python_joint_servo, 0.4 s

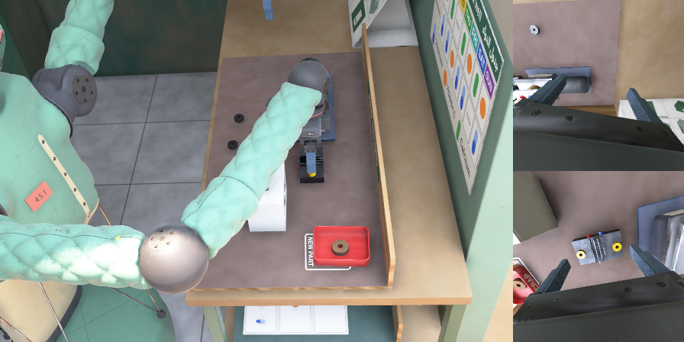R joints 102 2 -91 84 -78 91 -113, 716 268 76, 0 0 -100, -26 97 0, 110. L joints 16 113 -1 111 117 -96 19, 533 619 237, 0 0 -100, 0 100 0, 110. Torso joints 474. Camera 1005 -724 1125, -27 62 -73, 95 31 -9
right.servo_j([1.778, 0.040, -1.583, 1.465, -1.368, 1.584, -1.979])
right.gripper.move(0.110)
left.servo_j([0.287, 1.977, -0.018, 1.933, 2.035, -1.682, 0.328])
left.gripper.move(0.110)
torso.move(0.474)

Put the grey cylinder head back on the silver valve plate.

right.servo_j([1.768, 0.040, -1.590, 1.468, -1.378, 1.575, -1.978])
left.servo_j([0.286, 1.977, -0.017, 1.933, 2.035, -1.682, 0.327])
